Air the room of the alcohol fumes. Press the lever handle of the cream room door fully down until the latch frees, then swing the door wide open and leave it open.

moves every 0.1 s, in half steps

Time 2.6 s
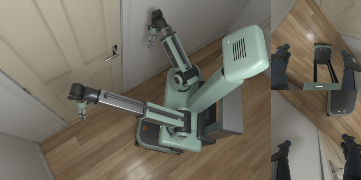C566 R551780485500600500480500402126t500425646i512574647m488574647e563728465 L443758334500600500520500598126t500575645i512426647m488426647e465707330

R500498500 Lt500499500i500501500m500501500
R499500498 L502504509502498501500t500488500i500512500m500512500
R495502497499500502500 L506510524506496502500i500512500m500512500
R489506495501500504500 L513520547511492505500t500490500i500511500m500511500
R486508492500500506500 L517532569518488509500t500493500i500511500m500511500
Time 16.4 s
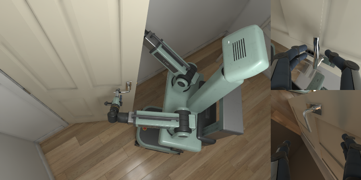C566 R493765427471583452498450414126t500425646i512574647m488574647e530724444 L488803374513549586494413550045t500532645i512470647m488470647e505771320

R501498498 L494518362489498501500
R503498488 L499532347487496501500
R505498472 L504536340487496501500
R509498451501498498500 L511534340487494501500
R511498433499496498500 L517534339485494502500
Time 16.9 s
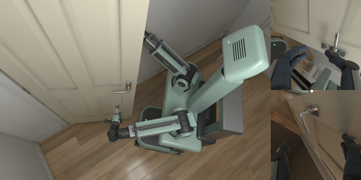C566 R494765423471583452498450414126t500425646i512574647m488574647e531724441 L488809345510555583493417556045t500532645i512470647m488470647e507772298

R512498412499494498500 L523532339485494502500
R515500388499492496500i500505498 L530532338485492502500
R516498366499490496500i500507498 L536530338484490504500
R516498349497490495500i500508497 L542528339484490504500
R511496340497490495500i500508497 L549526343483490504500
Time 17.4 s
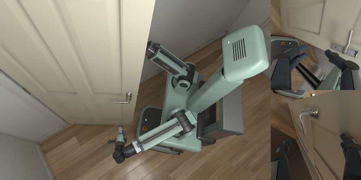C566 R497765398477583450501449414126t500425646i512571648m488574647e532725423 L495816308502564577491424564045t500532645i512470647m488470647e515773275

R505496338495490495500i500508497 L555526345483488504500
R499498338i500507497 L562526349482488506500
R494498339495494497500 L569524355482486506500
R488498340494496500500i500502499 L569520371484488506500
R482498340493496502500i500500499 L564516390486490505500
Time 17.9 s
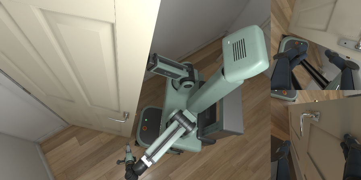C566 R496764364481582447504446416126t500425645i512578645m488573647e530725399 L508821278492572569488431571045t500532645i512470647m488470647e529774255

R475500343493498504500i500497501 L553512417489492503500
R468500343493500504500m500502499 L539510438491494502500
R464498344492502506500i500498501 L524506465
R457498346492504506500m500503499 L510502484496498501500
R451498347492504506500m500504499
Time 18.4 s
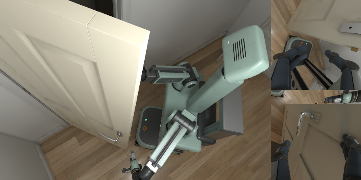C566 R489764331478579443505443418126t500425645i512575646m488572647e525726374 L514823268488575565486434574045t500532645i512470647m488470647e537774247

R446498350492504506500
R439500352492506508500
R434500355492508508500
R427500359492508508500m500501499
R424498363493508511500
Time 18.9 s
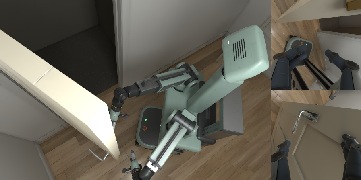C566 R475765300472575440504439421126t500425645i512575646m488574647e515727350 L514823268488575565486434574045t500532645i512470647m488470647e537773248

R422498370493510511500m500501499
R422498380493510511500 L500498500
R424500394494510509500
R428500405494508507500m500500501
R432500418494508507500m500499501
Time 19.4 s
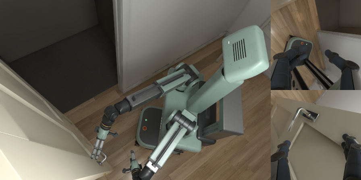C566 R459765275463571440503436423126t500425645i512575646m488575646e503728328 L514823268488575565486434574045t500532645i512470647m488470647e537773248

R436498428494508507500
R443498440494508507500m500499500
R450498448
R458500456497504505500
R462498463497504503500
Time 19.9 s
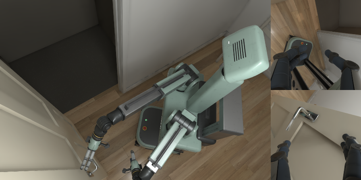C566 R448765263458568439502434425126t500425645i512575646m488574647e494729315 L514823267488575565486434574045t500532645i512470647m488470647e537773248

R470498474497504503500
R478498482
R488498491
hold
hold
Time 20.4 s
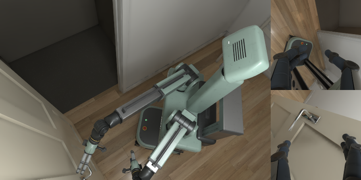C566 R444765259457567439502433425126t500425645i512575646m488574647e490730311 L514823268488575565486434574045t500532645i512470647m488470647e537773248

hold
hold
hold
hold
R499496504 L499498504
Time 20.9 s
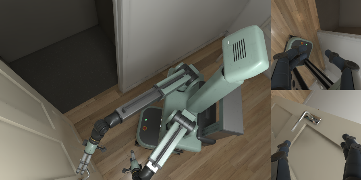C566 R444765259456567439502433426126t500425645i512575646m488574647e491730311 L514823268488575565486434574045t500532645i512470647m488470647e537773248

hold
hold
hold
hold
R517496515 Lt500512500i500488500m500488500
R538494530 Lt500524500i500476500m500476500
